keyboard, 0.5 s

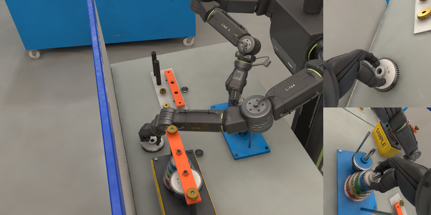R 217 909 963, 0 100 0, -54 0 -84, 22, tips 12 23 104, 20 59 105, 5 56 104, -9 36 47, -19 36 43. L -119 1024 874, 0 100 0, 84 0 -54, 40, tips 12 -13 104, 20 -66 105, 5 -65 105, -8 -34 56, -18 -33 50. Base. Camera 1047, -6 70 72, 100 8 0

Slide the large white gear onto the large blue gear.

R> a1 r11 z5 thumb -3 -13 4 index 1 10 2 middle 0 9 3 L> d1 x31 thumb 0 -15 0 index 0 13 1 middle 1 9 0
